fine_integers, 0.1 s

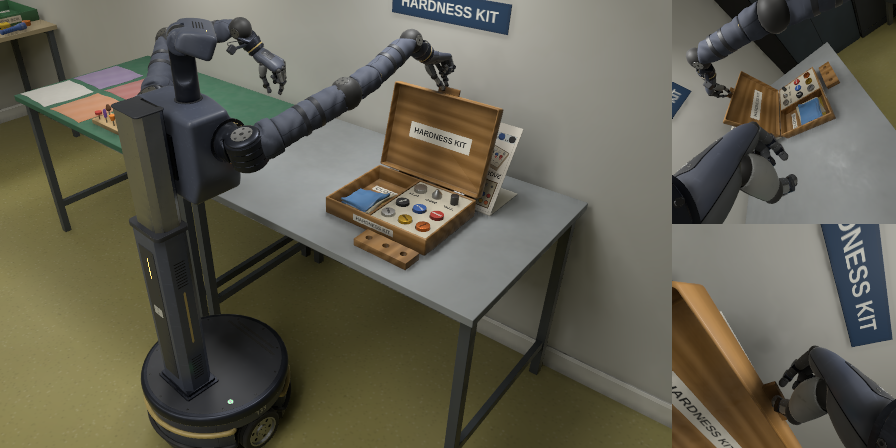R 817 -340 372, 21 -42 -88, 96 24 11, 6, tips 15 32 124, 15 61 125, 6 43 75, -10 40 66, -22 39 59. L 425 68 358, 10 4 -99, -37 93 0, 12, tips 15 -28 124, 15 -66 125, 7 -43 74, -10 -40 66, -21 -39 60. Base. Camera -859 -1468 1123, 60 59 -55, 69 -72 -1
81671,-33978,37182,16817,20964,-2795,586,1483,3155,12434,1541,6142,12512,631,4340,7461,-999,3998,6610,-2171,3925,5933,42498,6816,35825,-5784,29790,249,1217,1491,-2755,12436,1509,-6609,12528,665,-4335,7406,-987,-4041,6623,-2134,-3857,5967,0,0,0

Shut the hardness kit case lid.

81536,-34011,36779,16859,20995,-2917,615,1487,3136,12438,1469,6167,12505,626,4327,7457,-1006,4006,6648,-2149,3926,5937,42502,6817,35825,-5776,29791,227,1196,1499,-2685,12431,1524,-6548,12499,655,-4351,7343,-990,-4015,6616,-2113,-3855,5977,4,0,3
